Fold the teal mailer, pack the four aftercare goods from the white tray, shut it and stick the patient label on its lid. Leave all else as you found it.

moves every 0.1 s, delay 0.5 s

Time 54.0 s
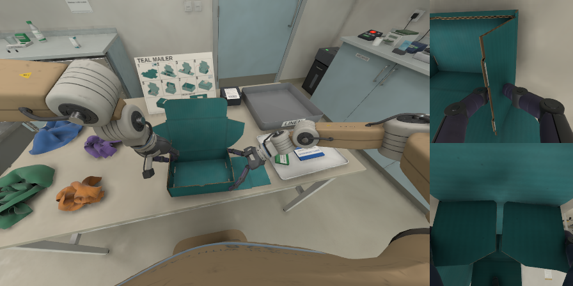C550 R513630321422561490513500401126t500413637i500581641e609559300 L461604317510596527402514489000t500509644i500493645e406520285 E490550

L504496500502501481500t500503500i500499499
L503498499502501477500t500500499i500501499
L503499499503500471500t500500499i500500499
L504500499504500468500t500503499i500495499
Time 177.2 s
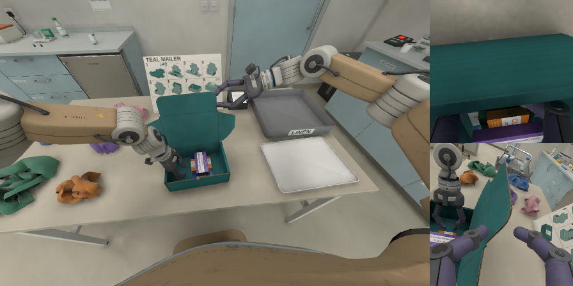C550 R502573360408540501486466593031t500476646i500523647e596544309 L467635324526596514485490598020t500518646i500481647e410537289 E490550

R501499493526489500500t500508497i500489496
R500499492526488500500t500502499i500497499 Li500500501
R500499491526489500500t500505499i500493498
R501500490526489499500t500510497i500485495e505494499
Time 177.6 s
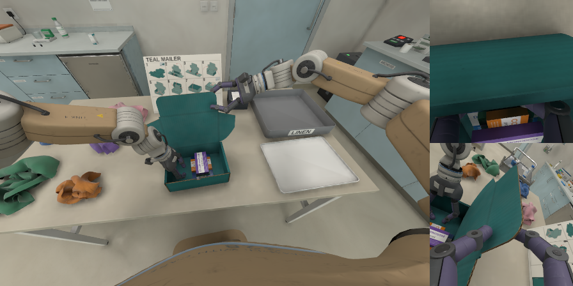C550 R499575359408540501476443579018t500482645i500516645e596543309 L467635324526596514485490598021t500518646i500480647e410537289 E490550

R501501490524490499500t500516493i500476489e505493498
R501502490519491500500t500518492i500472486 Li500499500
R501503490514494500500t500518491i500472486
R502505489511495499500
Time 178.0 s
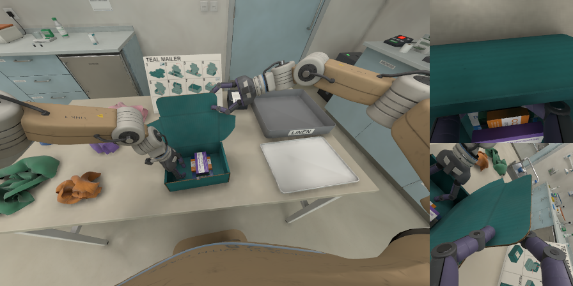C550 R499575357408539501467422552014t500484645i500515645e598542309 L467635324526596514485490598020t500518646i500481647e410537289 E490550

R502507489509496499500t500517492 Li500500501
R502511489509496499500
R502515489509496499500
R501518491510496499500t500512494i500473486
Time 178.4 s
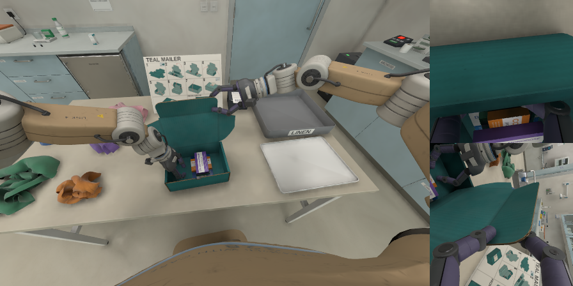C550 R499575353408539501462409517011t500486645i500513645e602541307 L467635324526596514485490598019t500518646i500482647e410537289 E490550

R500518493510496499500 Li500500499
R500512495503498499500t500510495i500474487
R500502498494502499500i500476488
R500496499488505499500t500509496i500478489
